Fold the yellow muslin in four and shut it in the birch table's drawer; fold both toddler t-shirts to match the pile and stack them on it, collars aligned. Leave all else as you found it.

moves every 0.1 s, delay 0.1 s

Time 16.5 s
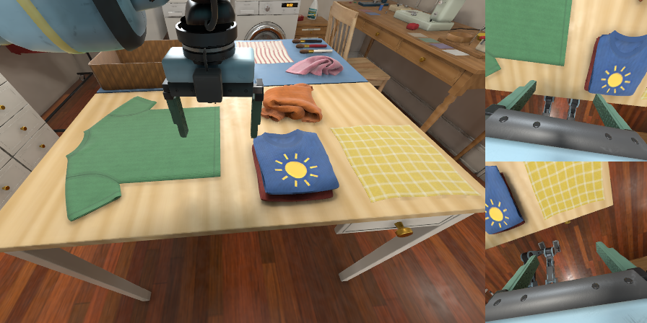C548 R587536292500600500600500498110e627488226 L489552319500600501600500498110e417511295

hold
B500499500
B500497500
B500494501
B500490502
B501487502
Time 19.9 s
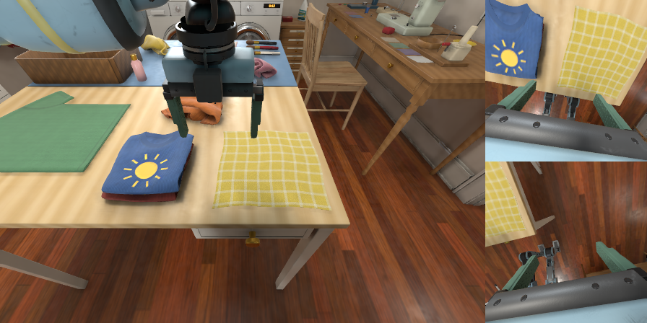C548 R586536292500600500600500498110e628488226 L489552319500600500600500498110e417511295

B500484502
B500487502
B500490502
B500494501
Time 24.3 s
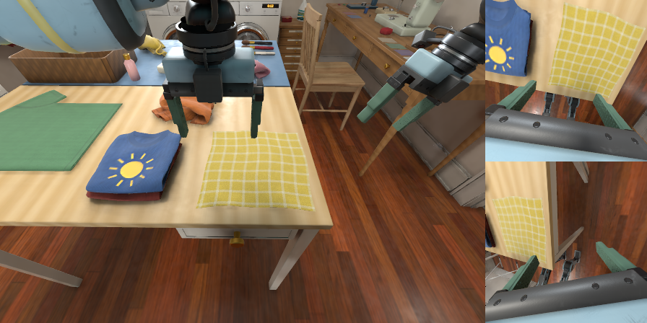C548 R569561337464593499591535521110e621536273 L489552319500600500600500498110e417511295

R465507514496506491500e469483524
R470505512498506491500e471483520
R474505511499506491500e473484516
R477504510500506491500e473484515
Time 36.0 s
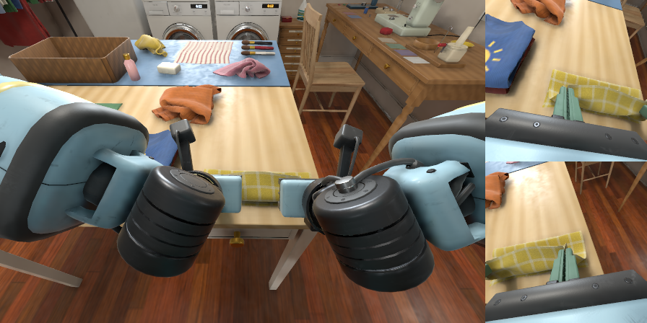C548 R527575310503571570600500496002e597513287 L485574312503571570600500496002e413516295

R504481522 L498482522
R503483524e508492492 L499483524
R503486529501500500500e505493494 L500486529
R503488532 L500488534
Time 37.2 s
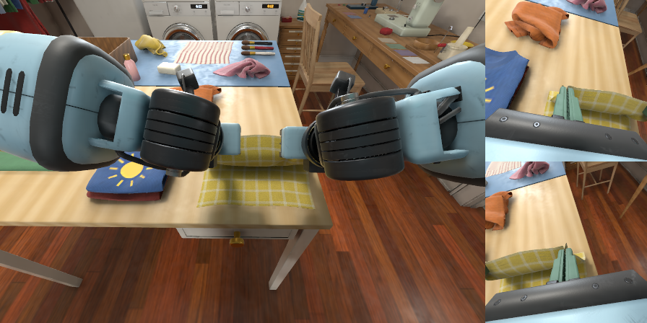C548 R529570328503570571600500496002e602512283 L485569330504571571600499496002e407515293

R500514486 L499515485
R501513485 L499513485
R500512485 L498513485
R500512486 L498511486
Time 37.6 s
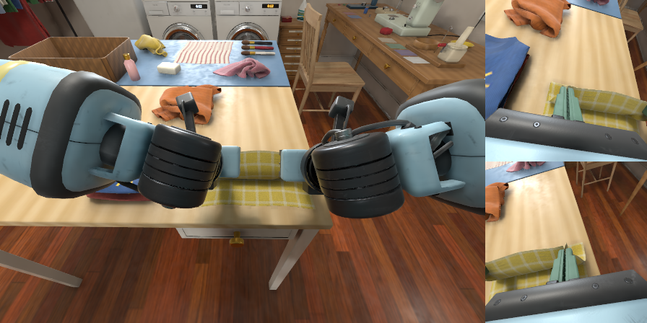C548 R529576322503570571600500496002e601514285 L485575324504571571600499496002e409517294

R500510488 L499510488
R500508490 L499508490
hold
R501502498
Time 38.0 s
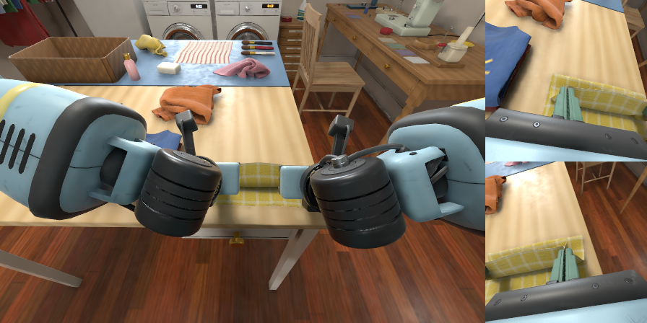C548 R529579318503570571600500496002e600516286 L485578320504571571600499496002e410519295

hold
hold
R501500500500500500513 L499501499500500501513
hold
L499500500
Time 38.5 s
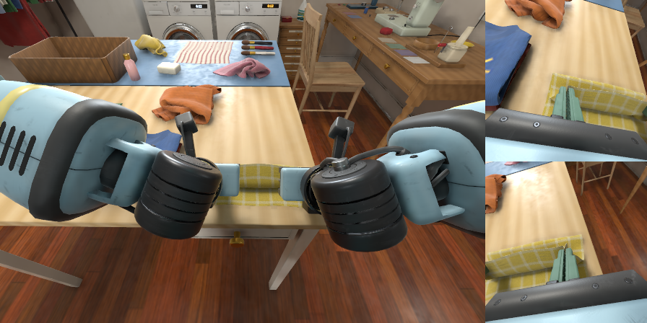C548 R529579318503570571600500496002e600516286 L484578320503571571600499496015e410519295

hold
hold
hold
R499500500500500500515 L501500500500500500515
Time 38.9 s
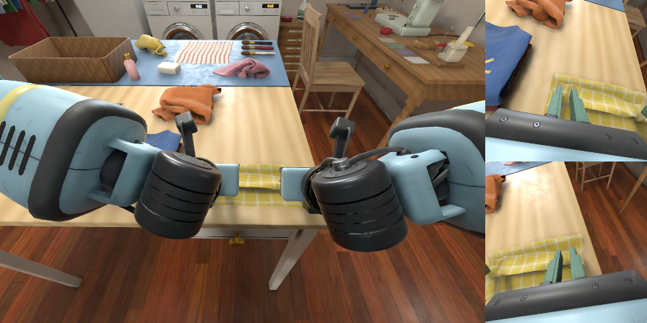C548 R529579318503570571600500496015e600516286 L484578320503571571600500496015e410519295

hold
R500500500 L500500500
hold
R500499500499500500503 L500499499500500500503
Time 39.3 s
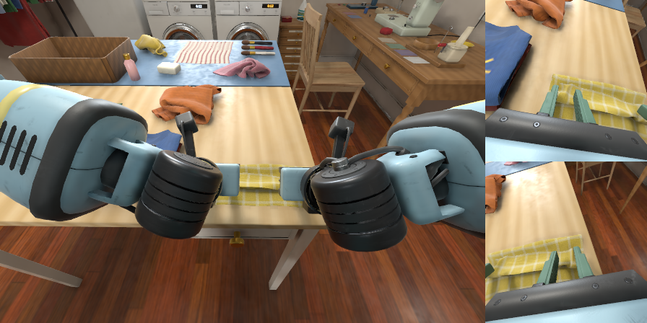C548 R529579318503570571600500496030e600516286 L484578320503571571600500496030e410519295

R500495497 L500495497499500500500
R500490494498500500504e500488496 L500490495497500500504
R500483491495500500500e501484493 L500483492495500500500
R499478489494500500503 L500479490494500500503
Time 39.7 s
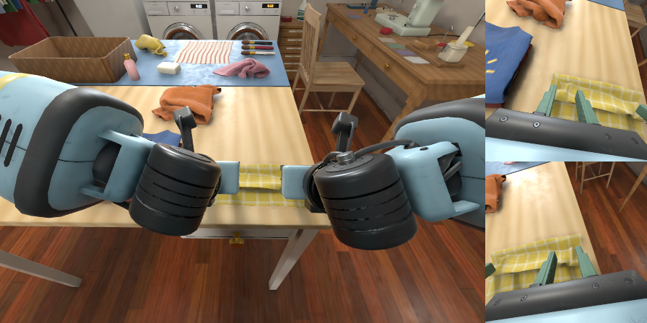C548 R529575315503573568600500496037e601512284 L484574318503573568600499496037e409516294

R500478490493501500500 L499478490494500500500
R500481492493500500500 L499480492493500500500
R499486496493499499500 L496485494492500500500
R498490499493498498500 L492488496492500501500
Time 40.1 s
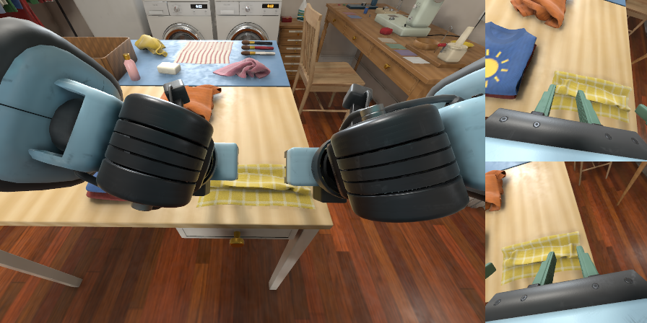C548 R528567312503579561600500496040e602508282 L484566314503579561600499496040e407512292

R495491500493496498500 L484490498491500501500
R492491499492493497504 L478490498490500501503
R490491500492491496500 L471490499489501500500
R489492500491489495500 L466491500489501501500
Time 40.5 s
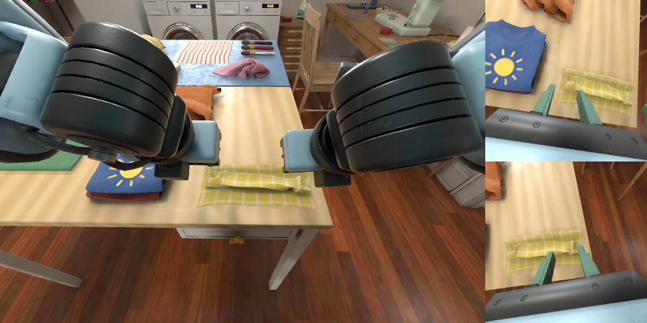C548 R525562312501586551600495507044e601505281 L474561313503588548600500495043e396511287

R488493500491488494500 L461492500489501501500e466502478
R486493500491487494500 L459492500488501501503
R485494501491486494500e485494505 L456492500488501501500
R485495501491485493504 L455493501487502501500
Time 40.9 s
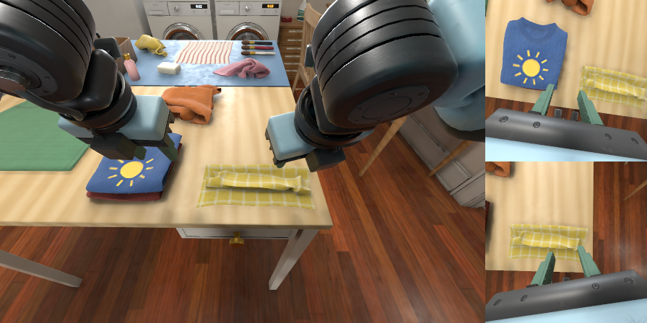C548 R520560312500592539596489527044e596503283 L457558313502595532600500493046e381513277

R484495501492484493500 L455493501488502501500
R484496501492483494500 L455494501488501501500
R484496502493484495500 L457494501489501501500
R484497502493484495500 L460495501490501502503
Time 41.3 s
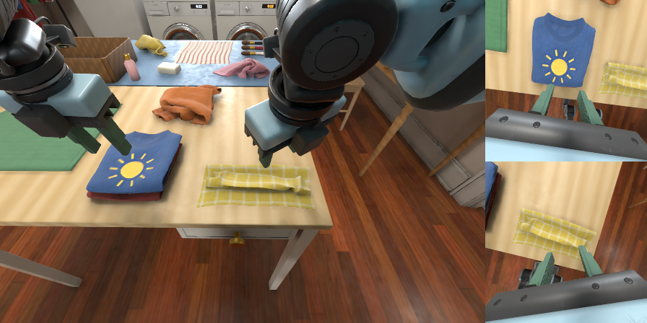C548 R513558312501596528585485551048e589503286 L438555314502599514600499490046e371517268

R484498501494485495500 L464496501491501502500e490501487
R484500501495486496503 L468496501492501501503
R484501502496486497500 L475495501494501501500
R483502503496485498500 L482497500495500501500
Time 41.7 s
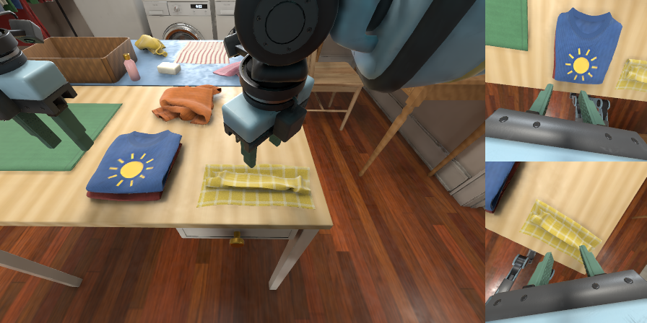C548 R507557313501598521572485568051e583504289 L425553314501600503599499489049e368518264

R482504504496484498500 L490498500
R481506504495484498500e482506506
R479508503495483498500e480507506
R478508504496482499500e479508506
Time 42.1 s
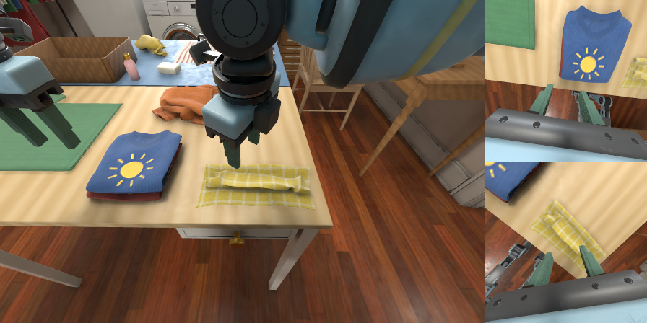C548 R497559314500599513550489586051e573508292 L421552314500600500599500489049e367519263

R478509504496482499500
R479509504495483499500
R480509504496484499500
R481509504496485499500
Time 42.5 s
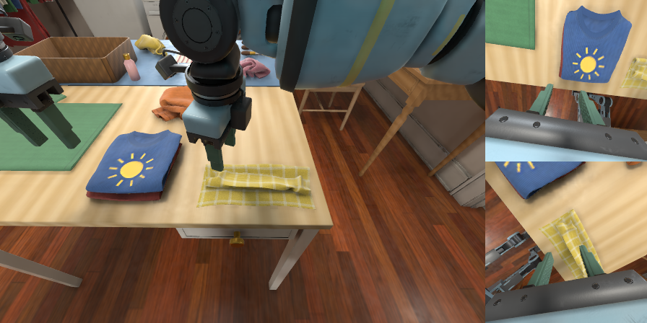C548 R489563316499600507529494595051e566511294 L421552314500600500599500489049e367519263

R482508504497486499500
R485507503497488499500
R488506503498490499500
R491505502498493500500
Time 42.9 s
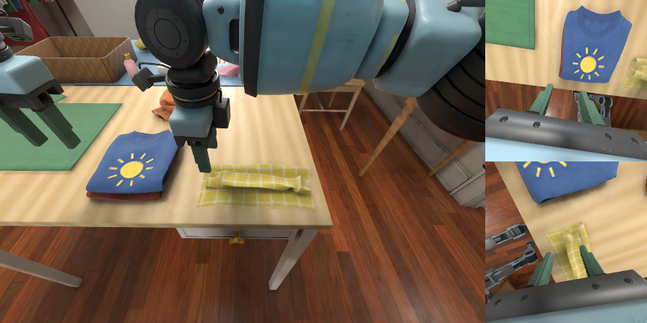C548 R482566318500600501510499600051e557515296 L421552314500600500599500489049e368519263

R495503501499496500500
hold
hold
hold
hold
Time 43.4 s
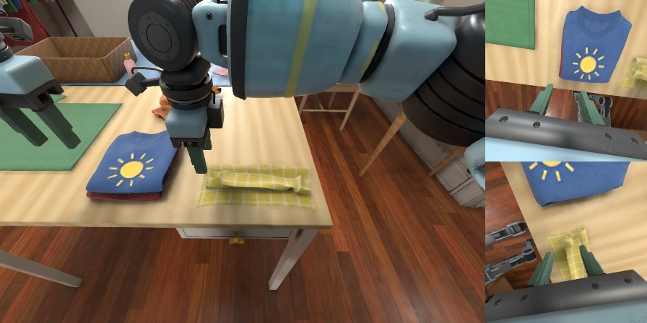C548 R480567318500600500504500600051e554517296 L421552314500600500599500489049e367519263

R507499499501504500500 L505501500501500500500
R514499498502508501500 L511501500502500500500
R521498498502511501500e523492499 L517501500503500500500
R525498498503513501500 L520501501503499499500
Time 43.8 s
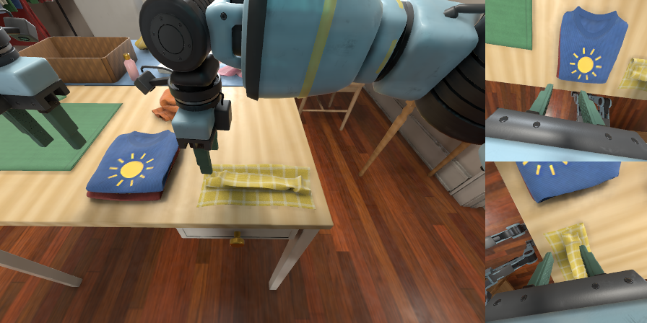C548 R486567317499600503515498599051e560515296 L426553314500600503599500489049e369518265

R527498497503514501500 L521501501503499499500
R529498496503515500500 L522502500504499499500
R531497497503516500500 L524502500504499500500
R531497496503516501500 L524502500504499499500e510493509
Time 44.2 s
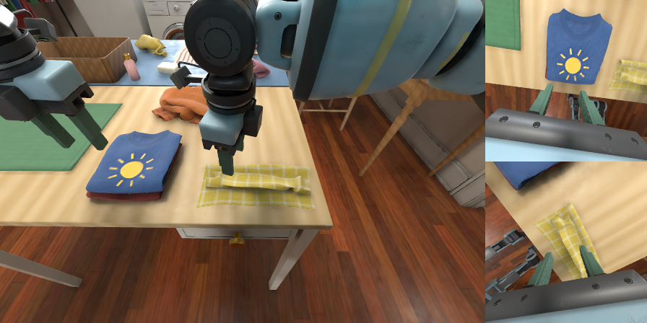C548 R496566316500600507533493594051e570513295 L434553314501600507600500491049e371517267

R531498496504516501500e529493492 L525502501504499499500
R529498497504517501500e527492491 L524502501505499499500
R526498498503517501500e524493491 L524502501505500499500
R524499498503516501500 L524503501505500499500
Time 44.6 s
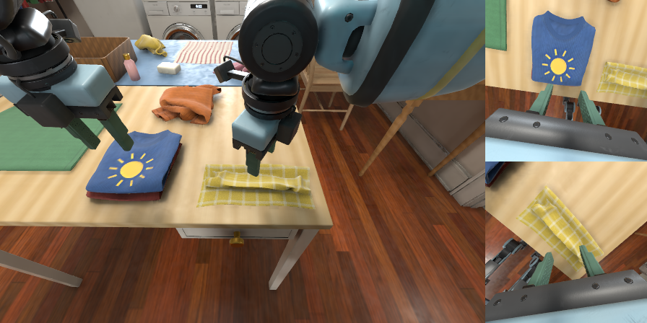C548 R510565315501599513558489580051e585510290 L446554314502599515600499492049e377514273

R520499498503515501500 L524504503505500500500
R516499498504514501500 L524505504505500500500
R512500500504514501500 L526506506506500499500
R510500502504514502500 L527508508507500499500
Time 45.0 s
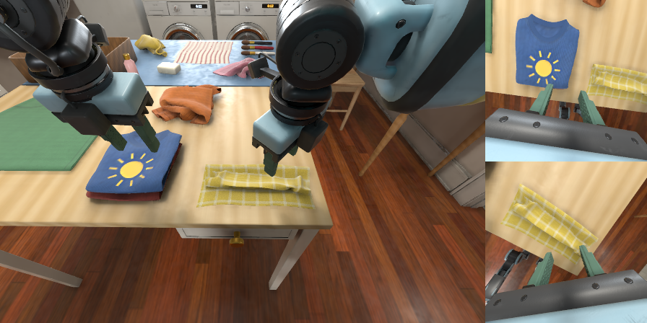C548 R518565314502598519575486565051e592509288 L456556316502597523600500492049e383513278

R509501503505514503500 L529510510507500499500
R509503504505515504500 L530510511507500499500e521498515
R508504505506515504500 L530511512508500499500e522499515
R508504506507515504500 L529512513508500499500e522499514
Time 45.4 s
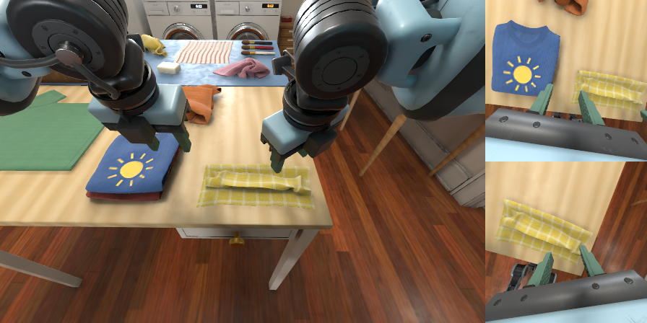C548 R522566316502597526588486545051e595509286 L469560321503594533600499492049e392512285

R508504507507515505500 L528513513508501499500
R507506508507515505500 L527514513507501499500
R507507508507515505500e506500497 L525514512507500499500
R507507508508514505500 L522514511506500499500
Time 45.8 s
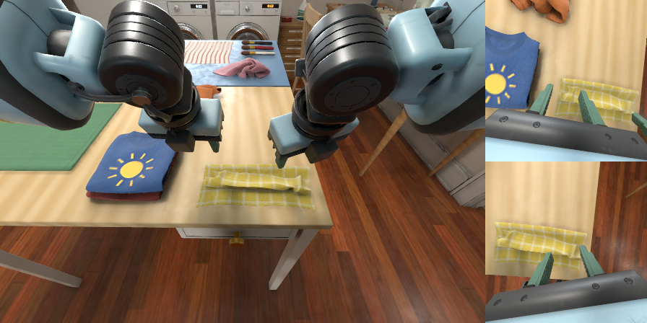C548 R524568318502594534596488526051e598510285 L480566326505591542600499492049e400513290

R506507508508513505500 L519514509505500499500
R506508507507512504500 L516514507505500499500
R505509507506512504500 L511514505
R504510507505510504500 L507513504502500500500
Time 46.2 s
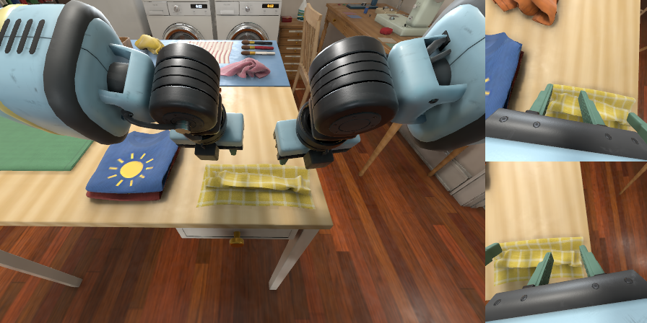C548 R527571322504590544600494503051e600512284 L488572329506587549600498492049e408517294

R504510506505508503500 L503513502
R503510504504507502500 L500514500
R502511503503505502500 L499514499
R501512502 L500515500
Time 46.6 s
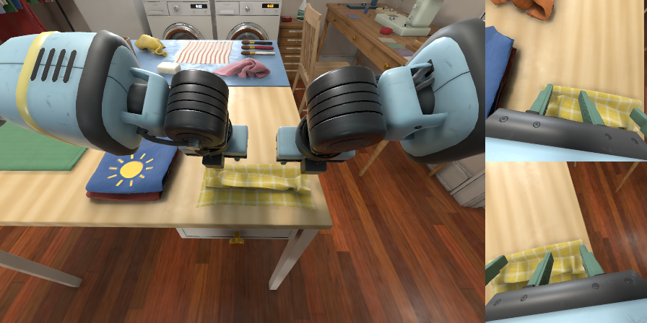C548 R529576324506587549600498492051e600515285 L488578330505587549600499492049e410520296

R501515501501501500500e498506503 L500515500
R500519500e496507504 L500514500
R499520500e497508504 L500511500
R500518500 L500509499
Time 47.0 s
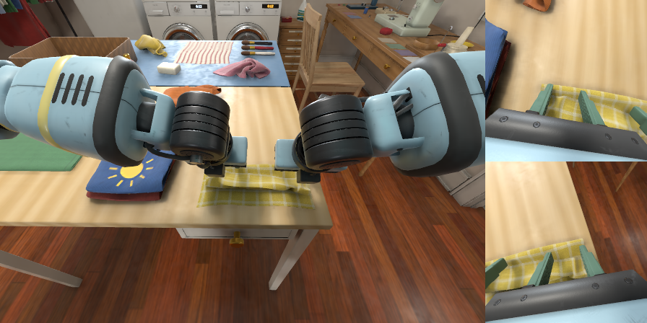C548 R529584324506587550600498491051e599518287 L489584330505587549600499492049e410524296

R500510500
hold
hold
R500502500 L500502500
R500504500 L500504500
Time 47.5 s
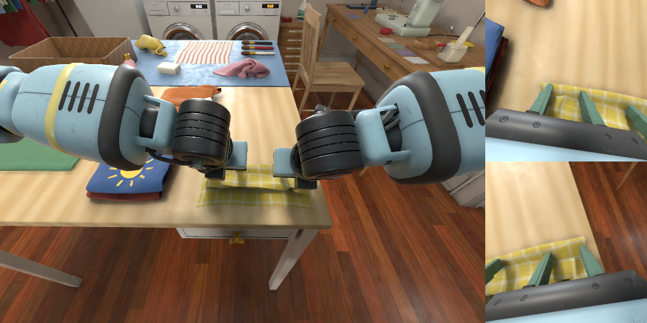C548 R529586325506586550600498491051e599520287 L489585330505587549600499492049e410524297

R500504500 L500504500
R500503500 L500504500
R500502500
R501502500500500500497
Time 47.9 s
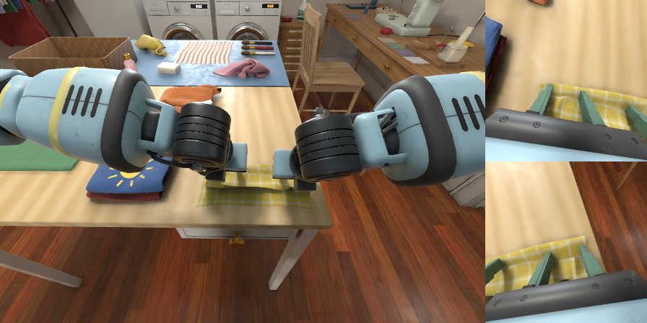C548 R529588325506586550600498491051e599520288 L489587330505587550600499492050e410525297

hold
hold
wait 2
R501499500 L500499500
R501497500 L500497500
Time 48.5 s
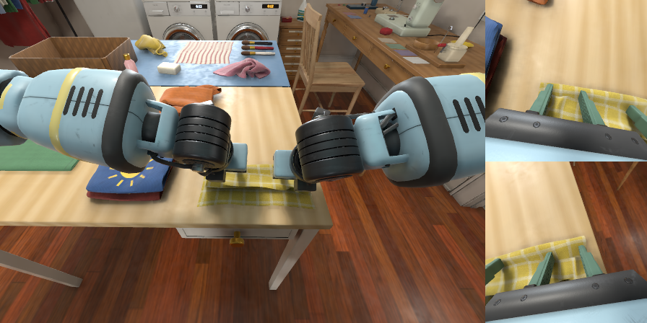C548 R529588325506586550600498491048e599521288 L489587330505587550600499492049e410525297

R500497497500500500503 L500497497
R499498493 L499498493
R499499489 L499499489
R499499485 L499499486
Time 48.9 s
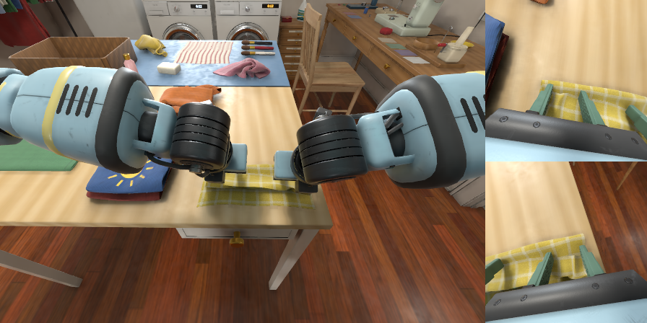C548 R529587323506586550600498491051e600520287 L488586328505587549600499492049e410524296

R500499483e499495499 L499499483
R499500483499500500497 L499500483
R499500486 L499500485
R500500489 L500500489e501496500
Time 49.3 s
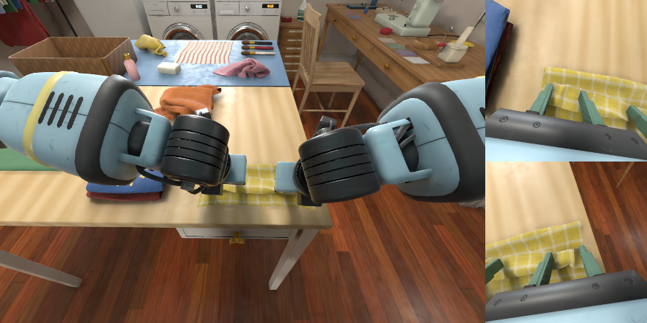C548 R528586315506587549600498491048e599519287 L488586320505587550600499492049e409524296

R500500494 L500500494
L500500498
hold
hold
R500500500500500500503
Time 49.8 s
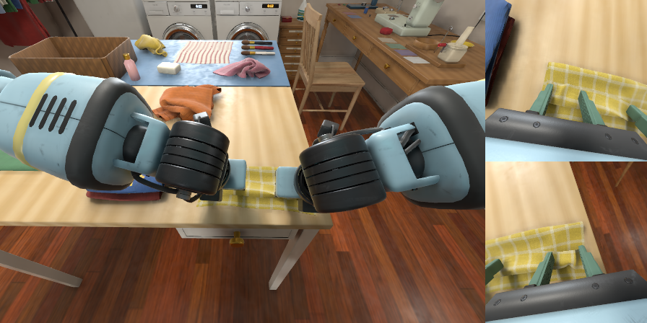C548 R528586313506587549600498491048e599518287 L488585319505587550600499492049e409523296

hold
hold
hold
R500500495 L500500495
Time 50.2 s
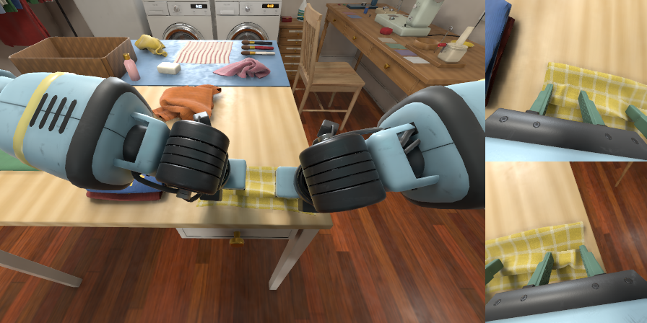C548 R528586313506587549600498491051e599518287 L488585319505587550600499492049e409523296

R499500491 L500500491
R499499488 L500499489
R499498488500500500497 L499498488
R500495489500500500509 L499495489
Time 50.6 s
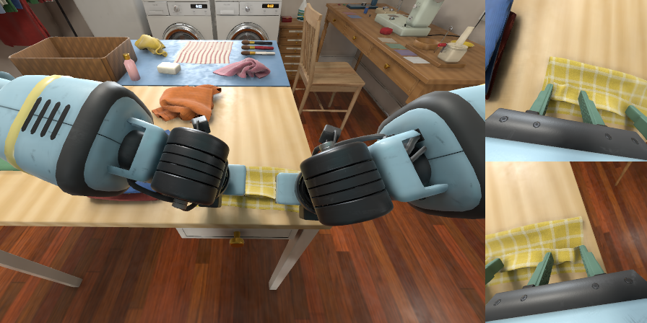C548 R528586309506587549600498491048e599518287 L488585314505587550600499492049e410522296

R500491490 L499491490
R500486491 L500485491
R499481492e499486496 L500480491
R499478492e499484495 L500478492
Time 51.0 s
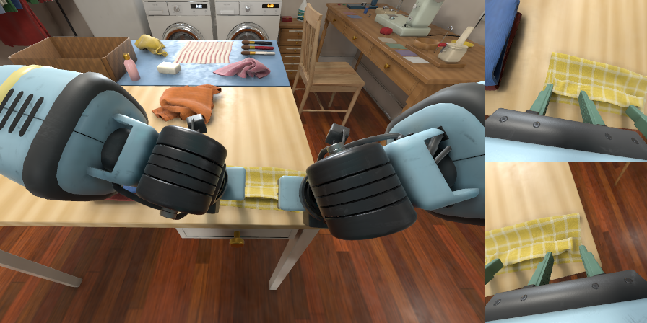C548 R528580305506587549600498491050e599514286 L487579310505587550600499492049e409519295

R499478493e500484494 L499478493
R500482494 L500482495
R500486496 L500486496
R500492498 L500492498
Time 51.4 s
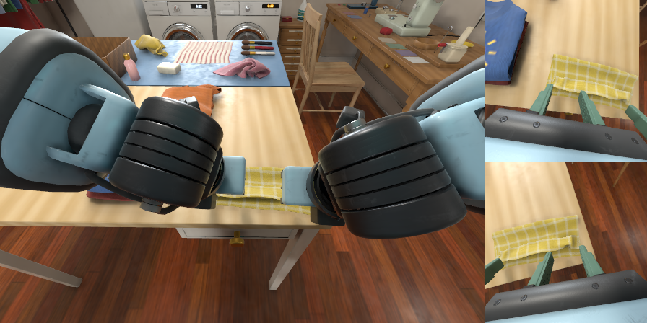C548 R527572302506587549600498491050e599509284 L487571308505587550600499492049e409514294

hold
hold
hold
R501500502499496498496 L499500502498496498496
R502500504497492497492 L497500504496492497492
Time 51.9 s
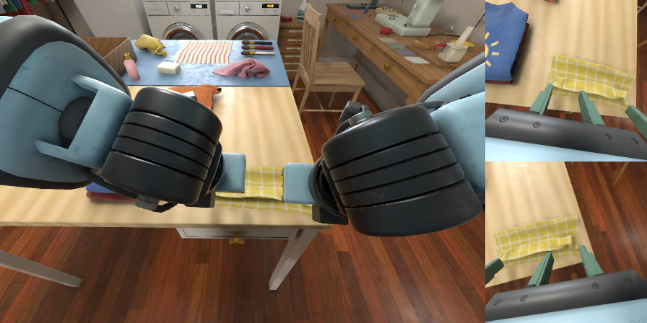C548 R527571302506587549600498492050e600509284 L487571307505587549600498492049e409514294

R503501505495490496500 L496501505495490496500
R503501506494488496495 L495501505495488495496
R503501506493486495500 L494501506494486495500e496503499
R504500507493485494496 L494501506493485495495e495503499
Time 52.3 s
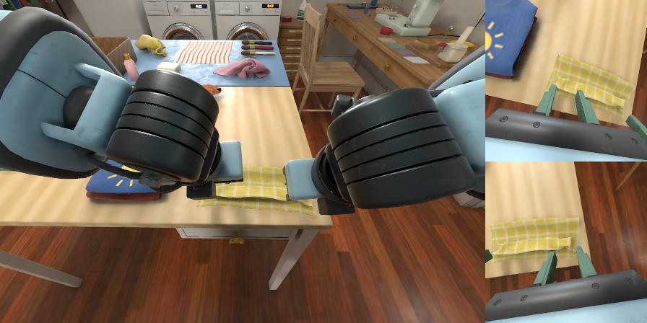C548 R528572304504590544600493506037e602510282 L485571309504590544600493506037e407515293

R504501507492485494500 L494502507492485494500e493503498
R504501507492484494496 L494502507492484494496
R504500507492484494500 L495501507492483494500
R504500507493484494495 L496501506493483494496
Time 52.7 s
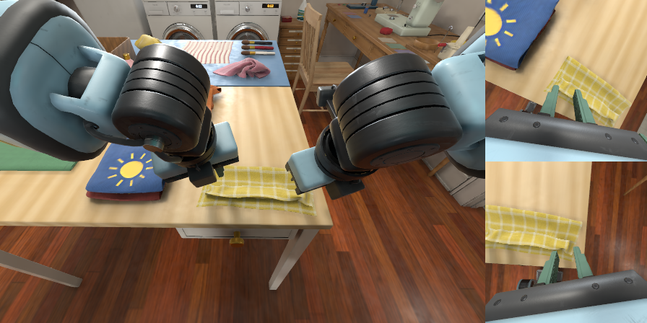C548 R530572307502594533593486533029e605511281 L483571312502594533593486533028e404517293

R503501507493484494500 L495501506493484495500
R503501506493484495496 L496501506493485496495
R502500506494485496500e500499500 L498501506494485496500
R502500505495486497500 L499501505495485497500
